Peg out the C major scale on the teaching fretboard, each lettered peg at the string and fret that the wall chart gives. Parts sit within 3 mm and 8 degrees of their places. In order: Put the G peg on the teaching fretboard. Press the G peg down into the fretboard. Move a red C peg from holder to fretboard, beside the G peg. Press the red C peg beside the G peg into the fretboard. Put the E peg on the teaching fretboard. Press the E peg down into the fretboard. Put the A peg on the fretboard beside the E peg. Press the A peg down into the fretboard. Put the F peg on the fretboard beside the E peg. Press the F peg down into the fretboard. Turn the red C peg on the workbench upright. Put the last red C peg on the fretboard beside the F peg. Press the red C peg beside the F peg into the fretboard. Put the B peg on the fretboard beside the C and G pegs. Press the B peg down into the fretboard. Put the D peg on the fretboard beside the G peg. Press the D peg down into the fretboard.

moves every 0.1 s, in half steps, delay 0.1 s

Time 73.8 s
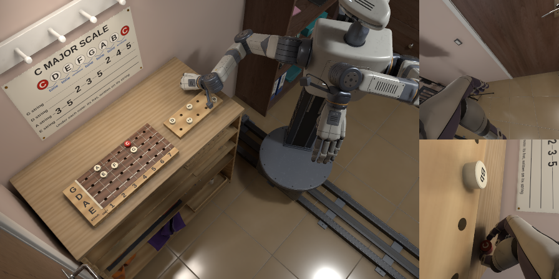C560 R478847529496571570400500493015t515526625i515569625m506543574r490540566l478539559e546817569 L584744388500600500522500597096t515512623i521394624m504394625r487393622l472396602e670720416

R500496500t500505500i500496500
R500478500t500502499i500498499
R500462500497502500500t501506498i501493498m500500499r500501498l501500499
R499458501484516499500t501511497i501489497m500500497r500500497l501500497
R496464504470530500500
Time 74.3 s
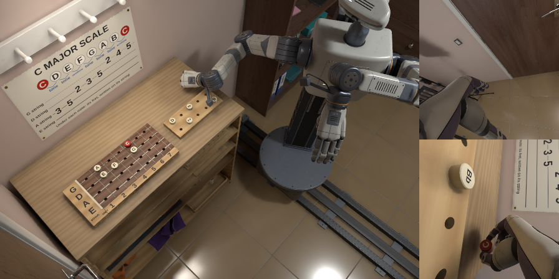C560 R478842530496573569400500495012t515528624i516567625m506543573r490540565l479539559e546818568 L584744388500600500522500597096t515512623i521394624m504394625r487393622l472396602e670720416

R495470506460540502500m500500497r500500497l501500497
R497474506458544505500m500500497r500500497e496532466
R500476506459546509500m500500497l500500498e483480509
R502476507459546512500m500500497r500500497l500500498e481442542
R503474508462544514500e492446544
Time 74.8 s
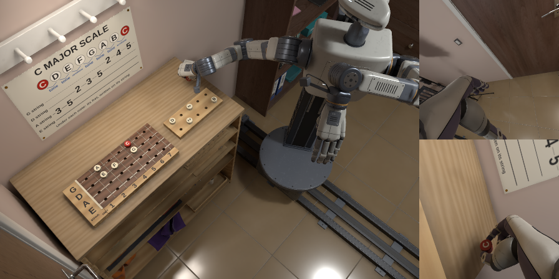C560 R478835530512592537405500531011t515529624i515567625m506543568r491540561l479539555e545823563 L584744388500600500522500597096t515512623i521394624m504394625r487393622l472396602e670720416

R506476508461544519500m500500497r499500497l500501498e508470529
R509478505463546523500e521492519
R513482504464544524500m500500497r500501498l500501498e529508510
R517492502467544527500e538528497
R523502502470544530500t500511497m500501498r500501499l500501499e549546485
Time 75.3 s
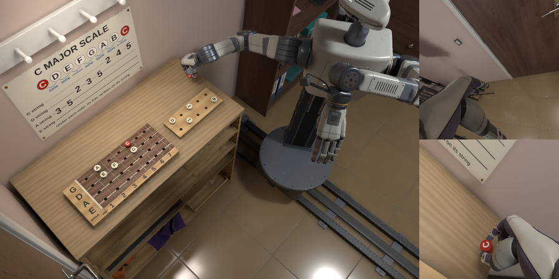C560 R480830530501600500425501566011t515529624i515567625m506543564r490540557l479541552e547816570 L584744388500600500522500597096t515512623i521394624m504394625r487393622l472396602e670720416

R521512500473546532500e556556478
R516518501475544534500e560554473
R513524501478546536500m500501500r500502499e562552470
R511524499480544536500e561548469
R510526498483544539500e559546465
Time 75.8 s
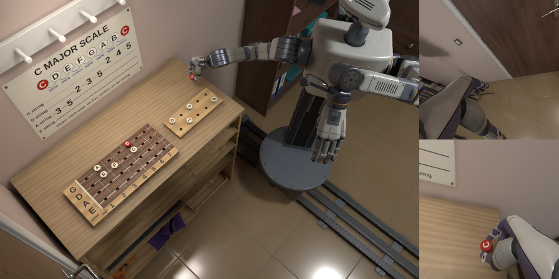C560 R483834529467593484457500590011t515529624i515567625m506545562r490542556l478542551e561829564 L584744388500600500522500597096t515512623i521394624m504394625r487393622l472396602e670720416

R508526497488544540500e555542461
R508526497492544541500e550538457
R507526495493542540500e543534456
R503528497497528527500e533522470
R501528499499514513500e522512485
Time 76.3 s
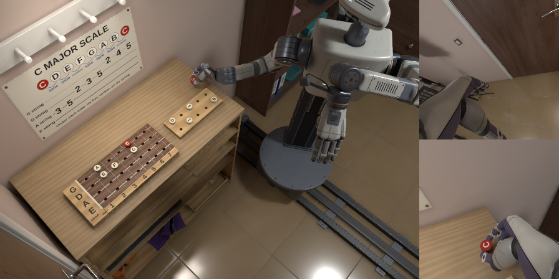C560 R484839529432573495493501600012t515529624i515567625m506545563r490543556l478542551e575839554 L584744388500600500522500597096t515512623i521394624m504394625r487393622l472396602e670720416

R501520501
hold
R500500500500500500500
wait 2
R497504497
R497508494
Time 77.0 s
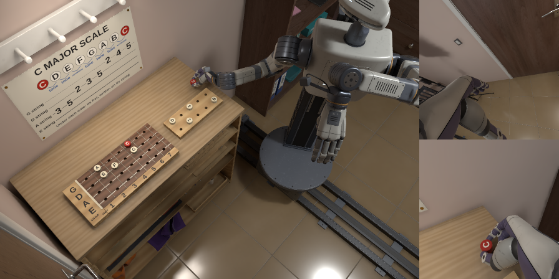C560 R484843529430571497497501600012t515529624i515567625m506545563r490543556l478542551e578841552 L584744388500600500522500597096t515512623i521394624m504394625r487393622l472396602e670720416

hold
R499504499
hold
R500502500
hold
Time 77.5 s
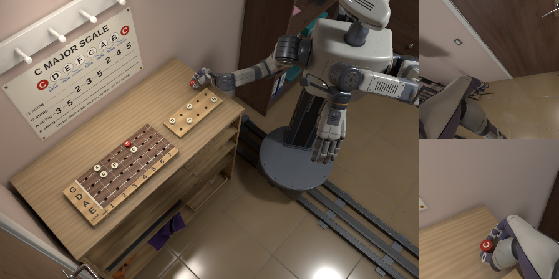C560 R483844528430571497497501600012t515529624i515567625m506545563r490543556l478542551e578841551 L584744388500600500522500597096t515512623i521394624m504394625r487393622l472396602e670720416

hold
Rt501508498i501492498
R500500500500498500500t500503499i500497499
Rt500499500i500501500
R500498500500500500500t500497500i500503500
R500496500500502500500t500495500i500505500
R500492500t500488500i500511500m500499505r500500503l500500503
R500482500t500490500i500507500m500498507r500499504l500499503
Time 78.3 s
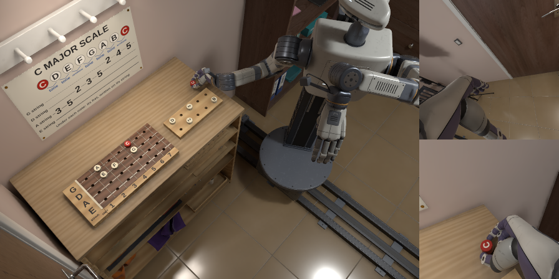C560 R483844528430571497497501600017t514526624i515570625m506545563r490543556l478542551e578841551 L584744388500600500522500597096t515512623i521394624m504394625r487393622l472396602e670720416

R500472500m500498507r500498507l501498506
R500464500m500500506r499499504l500499503e478496504
R500464500m500500504r499500503l500500503e476494505
R499478501t501500500m500500503r500500502l500500502e483496504
R499492499m500500502r500500502
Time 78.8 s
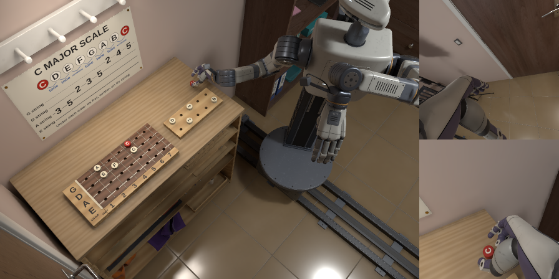C560 R483836528430571497497500600029t514516624i515577625m506543572r490541563l478540557e574841552 L584744388500600500522500597096t515512623i521394624m504394625r487393622l472396602e670720416

Rr500500502
Rl501500501
R500498500r500499501
R499480501500494500500r500499501l500499501
R493462505500484497500
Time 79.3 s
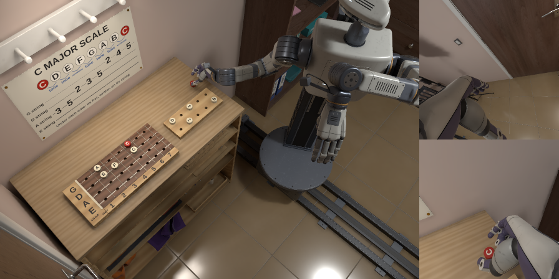C560 R483835528430571497497501600029t515516624i515577625m506543574r490541566l479540559e573841551 L584744388500600500522500597096t515512623i521394624m504394625r487393622l472396602e670720416

R476456511501466493500
R462456514502448489500e490458559
R471456523505438486500l501500500e509446573
R491460527506436487500e532440575
R514464529508434488500
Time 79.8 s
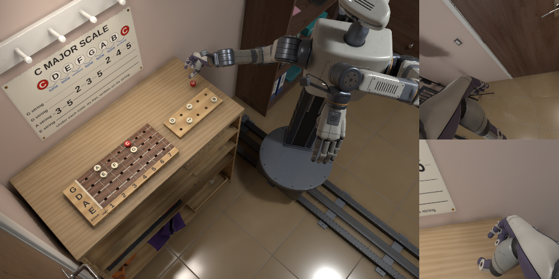C560 R478824531443578473458500591029t515516624i515577625m506543574r490540566l479539560e571833562 L584744388500600500522500597096t515512623i521394624m504394625r487393622l472396602e670720416

R535472527507436490500e572454549
R549484518508436491500e577488511
R551500506508442494500e569506490
R535506500506464497500e545504492
Re518500498
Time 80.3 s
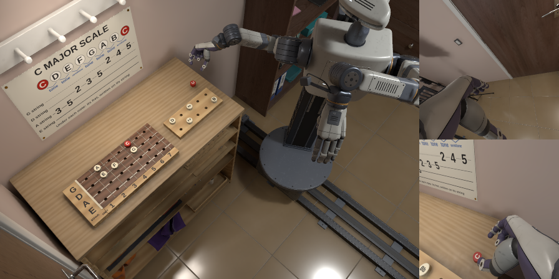C560 R489820535470584455417500556029t515516624i515577625m506543574r490540566l479539560e587825571 L584744388500600500522500597096t515512623i521394624m504394625r487393622l472396602e670720416

R501502499501498499500
hold
R500500500
hold
R500490500e501492499 L500492500e500492500
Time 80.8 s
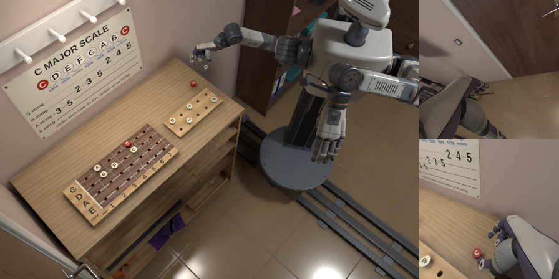C560 R489820534471585455416500554029t515516624i515577625m506543574r490540566l479539560e589825571 L584744388500600500522500597096t515512623i521394624m504394625r487393622l472396602e670720416

R500476500e501478499 L500476500e500476500
R500460500e500462500 L500460500e500460500
R500450500e497454503 L500448500e499452501
R500444500e496450504 L500444500e497450503
R500450500e497452503 L500450500e499452501
